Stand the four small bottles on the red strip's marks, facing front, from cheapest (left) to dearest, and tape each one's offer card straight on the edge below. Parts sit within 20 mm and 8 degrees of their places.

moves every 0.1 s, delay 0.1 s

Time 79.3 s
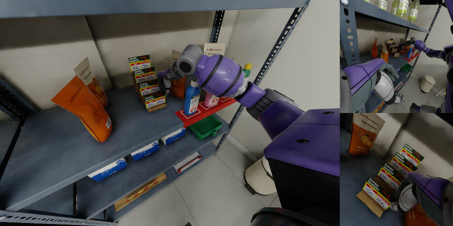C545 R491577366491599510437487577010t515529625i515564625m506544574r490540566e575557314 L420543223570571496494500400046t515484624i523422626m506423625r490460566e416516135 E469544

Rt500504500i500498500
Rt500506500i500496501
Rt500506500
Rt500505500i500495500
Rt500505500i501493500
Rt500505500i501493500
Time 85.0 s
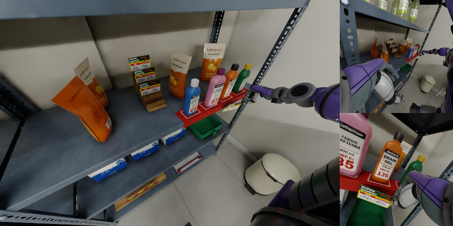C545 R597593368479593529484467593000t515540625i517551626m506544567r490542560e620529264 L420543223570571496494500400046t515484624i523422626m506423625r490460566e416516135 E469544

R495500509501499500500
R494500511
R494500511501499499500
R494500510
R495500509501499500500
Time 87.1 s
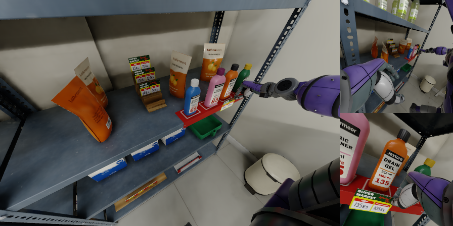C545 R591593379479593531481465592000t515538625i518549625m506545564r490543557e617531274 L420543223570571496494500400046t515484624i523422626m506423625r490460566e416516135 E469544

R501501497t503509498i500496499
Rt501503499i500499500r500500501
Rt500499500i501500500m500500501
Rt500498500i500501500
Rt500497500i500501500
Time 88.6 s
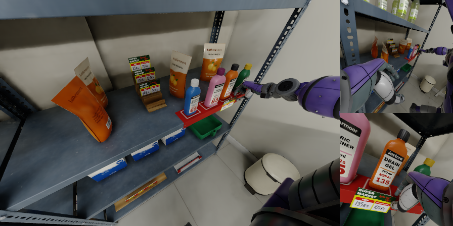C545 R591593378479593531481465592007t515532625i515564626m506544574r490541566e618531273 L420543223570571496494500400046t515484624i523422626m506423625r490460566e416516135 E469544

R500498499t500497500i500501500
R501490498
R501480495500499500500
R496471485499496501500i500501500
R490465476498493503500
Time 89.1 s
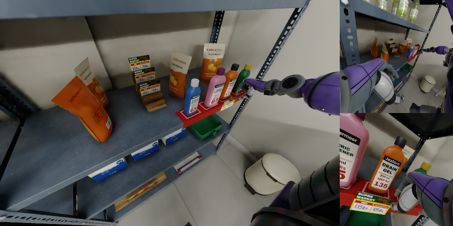C545 R591585375478593530479465591010t515529625i515564626m506544575r490541566e619528269 L420543223570571496494500400046t515484624i523422626m506423625r490460566e416516135 E469544

R481462472498491504500
R474459472498489504500
R469461474498488504500
R465461475498488505500
R461462478498488505500
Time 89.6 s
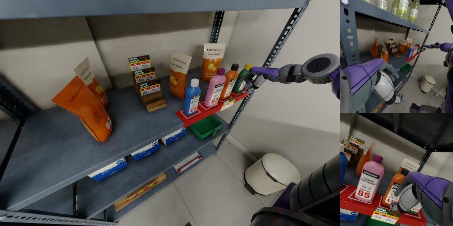C545 R577565360467592522465466587010t515529625i515564626m506544575r490541566e621524258 L420543223570571496494500400046t515484624i523422626m506423625r490460566e416516135 E469544

R460466482499489504500
R460470486499490503500
R463477491499491503500
R463481496500492503500
R463485500500493503500
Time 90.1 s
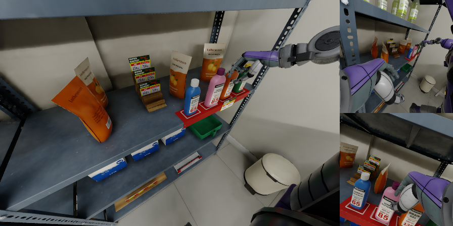C545 R557551353459590514452465581010t515529625i515564626m506544575r490541566e620522261 L420543223570571496494500400046t515484624i523422626m506423625r490460566e416516135 E469544

R460488504500494502500
R457491507500494502500
R452495511499494502500
R449499514499494502500
R451503514499496502500
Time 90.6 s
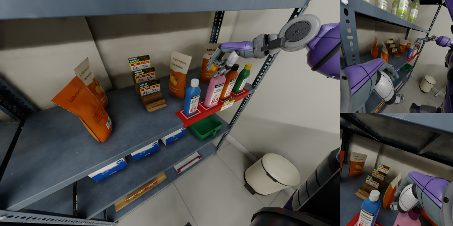C545 R534547357455589508444465575010t515529625i515564626m506544575r490541566e616522278 L420543223570571496494500400046t515484624i523422626m506423625r490460566e416516135 E469544

R455505513499497502500
R460507511499498501500
R463508510499498500500
R465510510498499499500
R465511510498500498500
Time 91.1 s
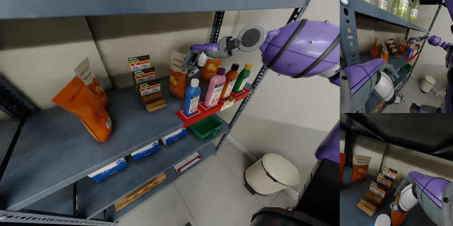C545 R512551363454589504441467574010t515529625i515564626m506544575r490541566e605529296 L420543223570571496494500400046t515484624i523422626m506423625r490460566e416516135 E469544

R465511511497501497500
R466511514497503496500
R465512518496505495500e466510531
R465513522495507493500
R467511527495510491500
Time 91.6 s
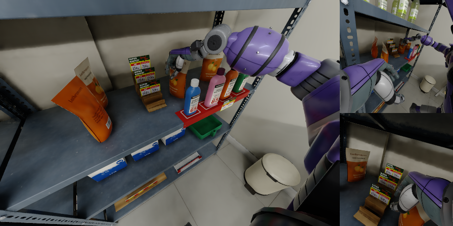C545 R494557371462592499444477580010t515529625i515564626m506544575r490541566e588535313 L420543223570571496494500400046t515484624i523422626m506423625r490460566e416516135 E469544

R470510528495511490500
R481507519497508493500
R493503507
R501500501500501499500
hold
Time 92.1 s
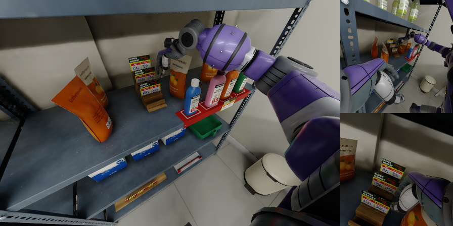C545 R486560378471596498451487586010t515529625i515564626m506544575r490541566e574536320 L420543223570571496494500400046t515484624i523422626m506423625r490460566e416516135 E469544

R500500500
hold
hold
hold
R498508500
R495516500
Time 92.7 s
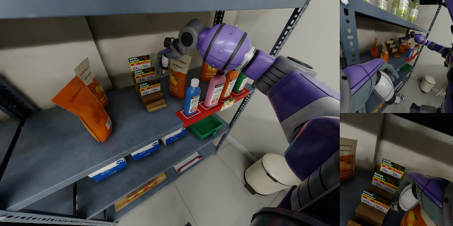C545 R486560378471596498451487586010t515529625i515564626m506544575r490541566e574536320 L420543223570571496494500400046t515484624i523422626m506423625r490460566e416516135 E469544

R494519500
R495515500
R498508500
R499503499
hold
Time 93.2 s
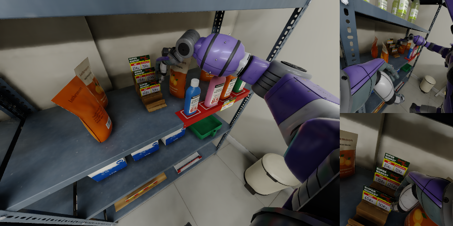C545 R484567378471596498451487586010t515529625i515564626m506544575r490541566e573539320 L420543223570571496494500400046t515484624i523422626m506423625r490460566e416516135 E469544

Rt500504500i500496500
Rt500506500i500494500
Rt500506500i500494500
Rt500506500i501494500
Rt500505500i501494500
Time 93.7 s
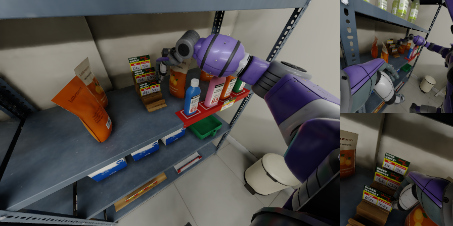C545 R484567378471596498451487586002t515535625i516559626m506544574r490541566e573539320 L420543223570571496494500400046t515484624i523422626m506423625r490460566e416516135 E469544

Rt500505500i501494500
R500499500t500506499i500495499
R501494499i501495499
R502488497t501508497i502491497m500500497r500500498
R505487492t501510496i502489496r500500497
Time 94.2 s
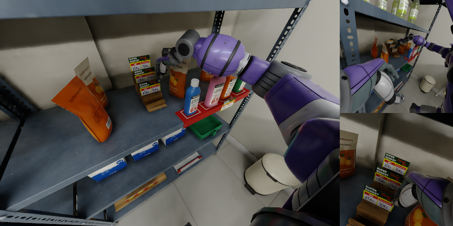C545 R484566378471596498451487586000t515540625i517553626m506544574r490541566e574538320 L420543223570571496494500400046t515484624i523422626m506423625r490460566e416516135 E469544

R507489488t501510497m500500497
R505494492m500500497r500500497
R502498497i501491497m500500497r500500497
R500500500m500500497
Rm500500497r500500497
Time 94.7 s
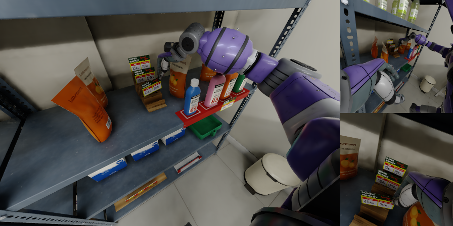C545 R486562374471596498451487586000t515541624i517552626m506544569r490541561e577537319 L420543223570571496494500400046t515484624i523422626m506423625r490460566e416516135 E469544

Rm500500497
hold
Rt502509497m500500497r500501498
hold
R501500498
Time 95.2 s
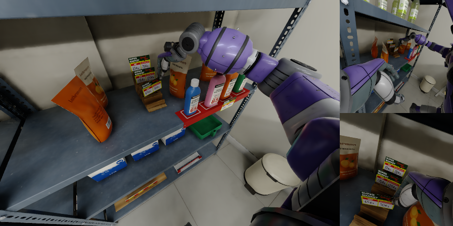C545 R486562374471596498451487586000t515541625i517551626m506544564r490541557e577537319 L420543223570571496494500400046t515484624i523422626m506423625r490460566e416516135 E469544

R506500488500499501500m500501498r500501499e512496494
R511499477499497503500
R516497468499496504500
R519497462498496504500
R520494458498496505500
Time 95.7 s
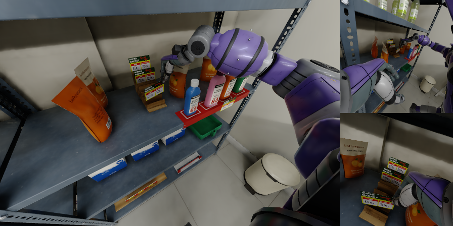C545 R492561362467594496448486584000t515541625i517551626m506545562r490542556e588535313 L420543223570571496494500400046t515484624i523422626m506423625r490460566e416516135 E469544

R522492455498496505500
R524491454498497505500
R525491455498498505500
R526493460499499504500
R526497467498500503500
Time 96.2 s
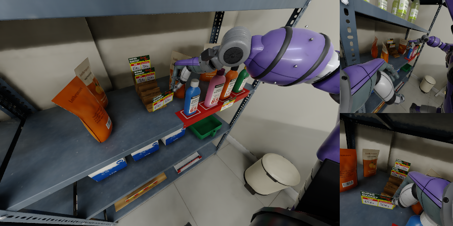C545 R505557339459591493446482582000t515541625i517551626m506545562r490542556e607528294 L420543223570571496494500400046t515484624i523422626m506423625r490460566e416516135 E469544

R526501476498502503500e523487460
R527505484499503503500e519491461
R528511492499504502500e515489464
R531516497499506502500e512488464
R534524501500508501500
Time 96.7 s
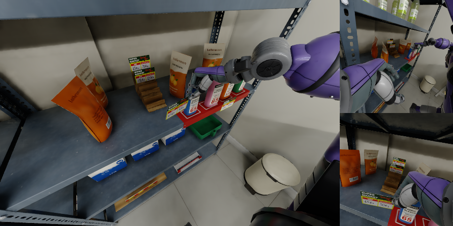C545 R519561331455589494453481586000t515541625i517551626m506545562r490542556e617521274 L420543223570571496494500400046t515484624i523422626m506423625r490460566e416516135 E469544

R537529504502510502500
R538535505503510502500
R539540504504511502500e506506473
R537543504505511501500e507525474
R531543504506511501500
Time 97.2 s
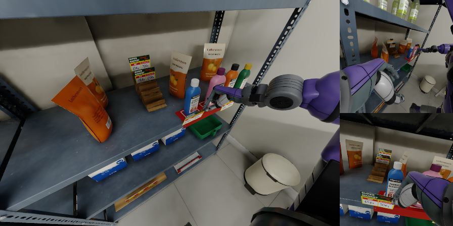C545 R539580335451587509470474592000t515541624i517551626m506545562r490542556e621523258 L420543223570571496495500400046t515484624i523422626m506423625r490460566e416516135 E469544

R522540505506511501500
R514535506506510501500
R506521504
R502508501501502499500
hold
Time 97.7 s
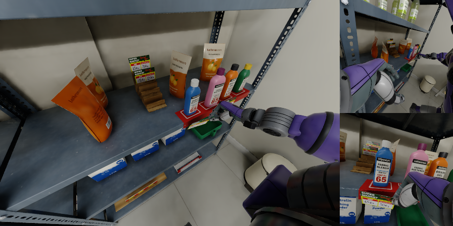C545 R546593337452585521483467593000t515541624i517551626m506545562r490542556e621541250 L420543223570571496494500400046t515484624i523422626m506423625r490460566e416516135 E469544

R500500500
hold
hold
R497500505
R494500510501499500500
R493500513502498500500
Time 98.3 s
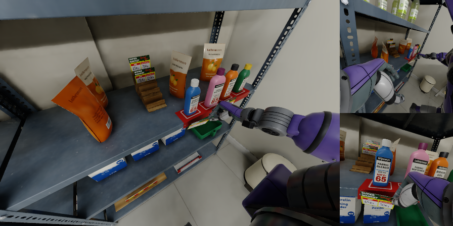C545 R544593339452585522482466593000t515541624i517551626m506545562r490542556e621542253 L420543223570571496494500400046t515484624i523422626m506423625r490460566e416516135 E469544

R493500512
R494500510501499500500
R495500509501499500500
R495500508501499500500
R496500508501499500500
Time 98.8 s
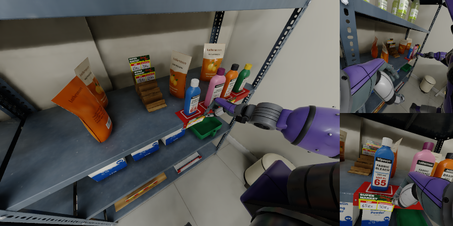C545 R541593345452585522480465591000t515541624i517551626m506545562r490542556e620544259 L420543223570571496494500400046t515484624i523422626m506423625r490460566e416516135 E469544

R496500507
R497500506501499500500
R498500504t503510497i501492497r500501499
hold
hold
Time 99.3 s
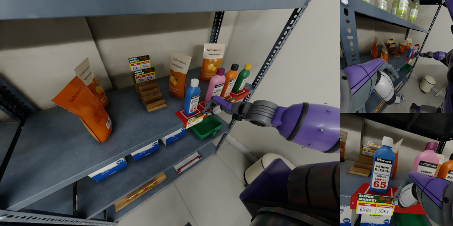C545 R540593347451585522479464591000t514539625i517551625m506545562r490543556e619544262 L420543223570571496494500400046t515484624i523422626m506423625r490460566e416516135 E469544

hold
hold
R500500499
R501500498t503508497i501495498
R501500498t501502499i500498499
Rt500499500i500500499
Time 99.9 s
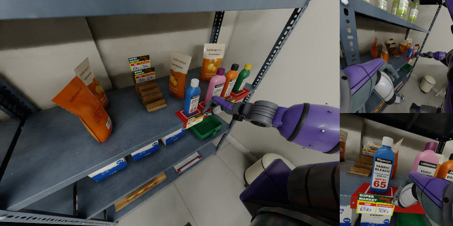C545 R540593346451585522479464591000t515540624i517551625m506545562r490543555e619544261 L420543223570571496494500400046t515484624i523422626m506423625r490460566e416516135 E469544

R500500500t500498500i500501500
Rt500497500i500502500
Rt500497500i500502500
Rt500494500i499507500m500500502r500499502
Rt500494500i498510500r500499505
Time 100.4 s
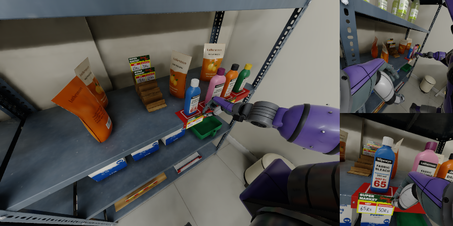C545 R540593346451584522479464591000t514537624i517553625m506545562r490543555e619544261 L420543223570571496494500400046t515484624i523422626m506423625r490460566e416516135 E469544

Rt500496500i498511500m500499507r500499505
Ri498511501m500499504r500499505
Rt501500500m500499507r500499505
Ri500502501m500500505r500499504
Ri500497500m500500505r500499503
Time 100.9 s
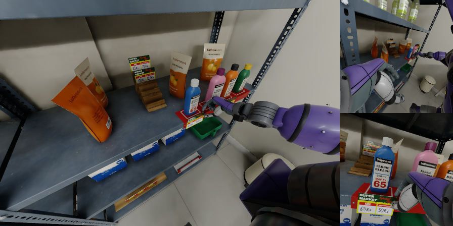C545 R540593346451584523479463591008t515532624i515566625m507544570r490541563e619544261 L420543223570571496494500400046t515484624i523422626m506423625r490460566e416516135 E469544

Rr500499502
Ri500497500
R501499500t500497500i500501500
R504490499
R507479498t500498500
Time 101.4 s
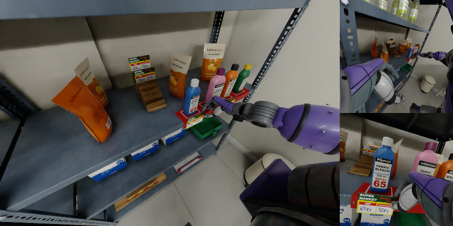C545 R541593346451584522479464591008t515531624i515563625m507544574r490540566e620542260 L420543223570571496494500400046t515484624i523422626m506423625r490460566e416516135 E469544

R509468494504496498500
R509459491508492495500
R505452495509490492500
R497450503509490489500
R488450513509491487500
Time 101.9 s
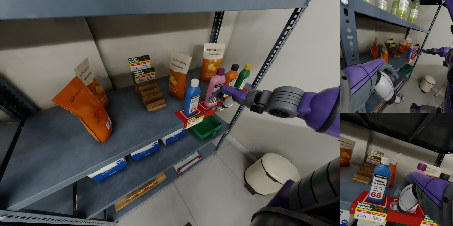C545 R545573344456586526466457583009t515529624i515564625m507544574r490540566e620518258 L420543223570571496494500400046t515484624i523422626m506423625r490460566e416516135 E469544

R480455520508492486500e487460525
R472462528507493485500e487479537
R466468533506494485500e487499548
R460477534506495487500e487525557
R456485532506495488500
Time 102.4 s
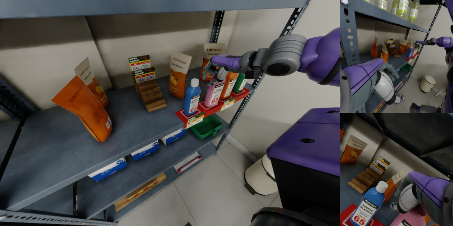C545 R532553357476591533444460572009t515529624i515564625m507544574r490540566e613511279 L420543223570571496494500400046t515484624i523422626m506423625r490460566e416516135 E469544

R456496526505496492500
R459504520504497496500
R460508519503497499500
R461508520501498500500
R462507522499500501500
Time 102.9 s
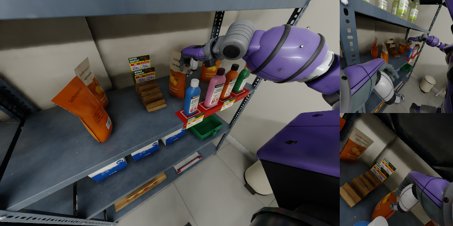C545 R510553369483592536435462566009t515529624i515564625m507544574r490540566e597540305 L420543223570571496494500400046t515484624i523422626m506423625r490460566e416516135 E469544

R464504523498501501500
R467499522497502501500
R467496522496502501500
R467493522495502502500
R466491522494502502500
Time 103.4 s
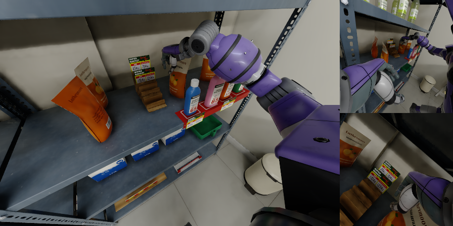C545 R491554380482593531437465569009t515529624i515564625m507544574r490540566e573550318 L420543223570571496494500400046t515484624i523422626m506423625r490460566e416516135 E469544

R469490520494502502500
R472490517495501502500
R484493510
R495497504
R501500501500501500500
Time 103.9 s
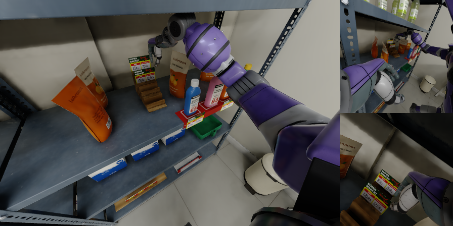C545 R479550388480595523439470573010t515529624i515564625m507544574r490540566e558548323 L420543223570571496494500400046t515484624i523422626m506423625r490460566e416516135 E469544

R500500500
hold
hold
hold
hold
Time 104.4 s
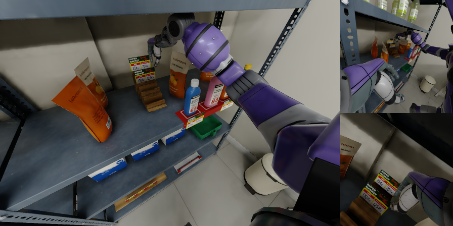C545 R478550388480595523440470574010t515529624i515564625m507544574r490540566e557548324 L420543223570571496494500400046t515484624i523422626m506423625r490460566e416516135 E469544

hold
R499508502
R497516504
R496518505e501505499
R497515504
R499508502
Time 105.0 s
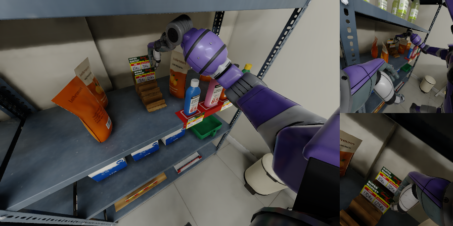C545 R477555389480595523439470574010t515529624i515564625m507544574r490540566e558549323 L420543223570571496494500400046t515484624i523422626m506423625r490460566e416516135 E469544

hold
hold
Rt500503500i500497500
Rt500506500i500495500
hold
Rt500505500i501495500
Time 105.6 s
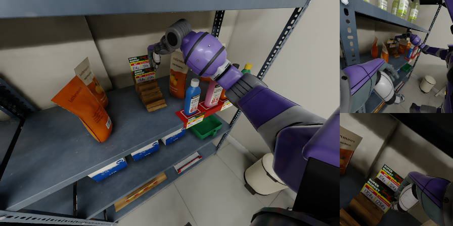C545 R477557390480595523440470574004t515533624i515560626m507544574r490540566e558550323 L420543223570571496494500400046t515484624i523422626m506423625r490460566e416516135 E469544

Rt500505500i501495500
Rt500505500i501495500
Rt500505500i501495500
Rt500505500i500495500
Rt500503498i500496498
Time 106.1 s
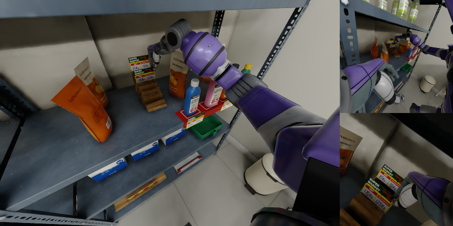C545 R477557390480595523440470574000t515539625i517554626m507544574r490540566e558550323 L420543223570571496494500400046t515484624i523422626m506423625r490460566e416516135 E469544

Rt501508497i501492497m500500497r500500497
Rt501509496i501494497
R501495499t501511496i501497498m500500497r500500497
R502489497t500510497i500498498m500500497r500500497
R505486492i500498498m500500497
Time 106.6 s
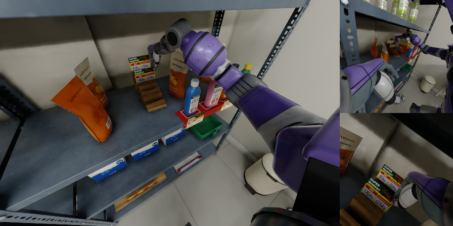C545 R477555389480595523440470574000t515538624i517550625m507544571r490540563e558549323 L420543223570571496494500400046t515484624i523422626m506423625r490460566e416516135 E469544

R507489489i500498498m500500497r500500497
R505494492t501509497i500499499m500500497r500500497
R502498497i500499499m500500497
Rt501507497i500500499m500500497r500501498
Rt501505498i500502499m500500499r500502500
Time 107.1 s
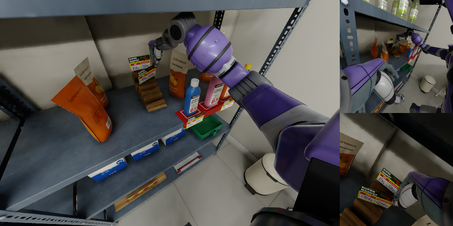C545 R479551386480595523440470574000t515539624i517549625m507544566r490540558e560548323 L420543223570571496494500400046t515484624i523422626m506423625r490460566e416516135 E469544

Ri500502500m500500501
Rm500500502r500500502
Rt501503499i500498499m500500502
hold
R501500499500499501500
